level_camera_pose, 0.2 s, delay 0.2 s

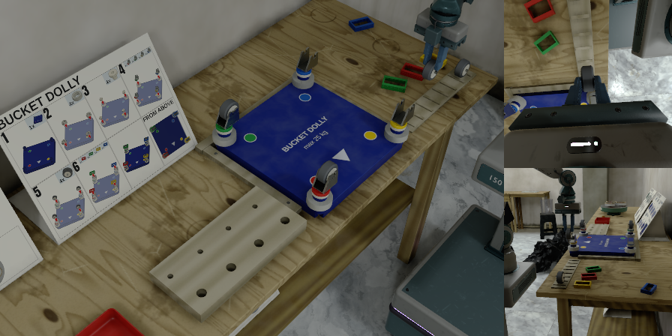R 445 1022 1339, 1 100 0, 73 0 -68, 21. Base. Camera 1200, 1 72 69, 100 -1 0
R611756585501600500573500432021 B500500500

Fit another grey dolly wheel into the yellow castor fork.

R596753565500600500573499432000
